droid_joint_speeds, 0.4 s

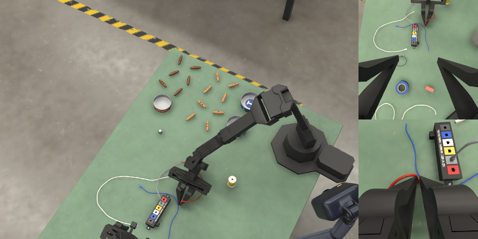R joints 49 23 110 60 31 86, 309 -44 18, -4 63 -77, 100 7 1, 4. L joints 36 -10 107 26 62 122, 319 186 226, 7 -52 -85, -100 -8 -4, 66. Camera -81 549 1842, 28 -41 -87, -84 -55 0

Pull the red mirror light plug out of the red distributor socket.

[0.00, 0.00, 0.01, 0.00, -0.01, 0.00, 0.67, 0.00, 0.00, 0.00, 0.00, 0.00, 0.00, 0.00]
